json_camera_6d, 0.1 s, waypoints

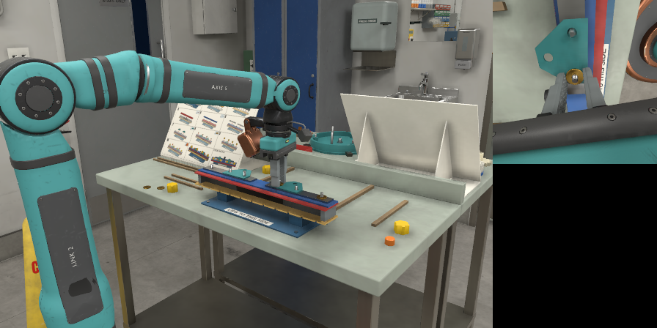R 83 42 1119, 3 95 30, -53 26 -80, 24. Base. Camera 477, -3 -95 -30
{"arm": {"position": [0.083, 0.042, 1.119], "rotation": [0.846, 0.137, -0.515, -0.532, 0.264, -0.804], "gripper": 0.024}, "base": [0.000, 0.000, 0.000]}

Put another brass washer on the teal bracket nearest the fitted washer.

{"arm": {"position": [0.083, 0.041, 1.119], "rotation": [0.846, 0.134, -0.517, -0.533, 0.264, -0.804], "gripper": 0.034}, "base": [0.000, 0.001, 0.000]}
